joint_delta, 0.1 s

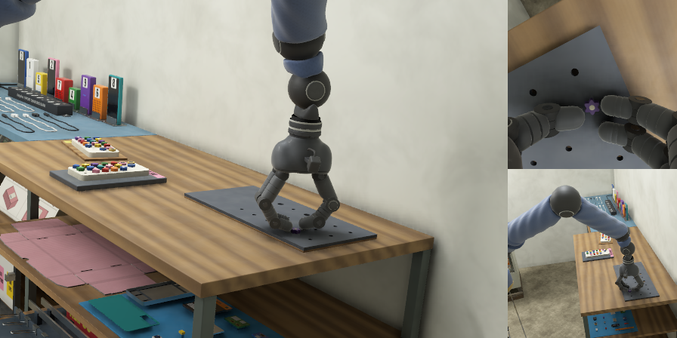R joints 22 125 -61 111 -46 18 5, 303 -862 17, 1 0 -100, 3 100 0, 15, tips 0 -19 159, 15 18 160, -15 18 160. Torso joints 613. Base. Camera -1001 -502 429, 95 -20 -22, -18 -98 9

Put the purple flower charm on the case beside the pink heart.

R496501502499502502481492t500503500i500495500m500496500 B500500500
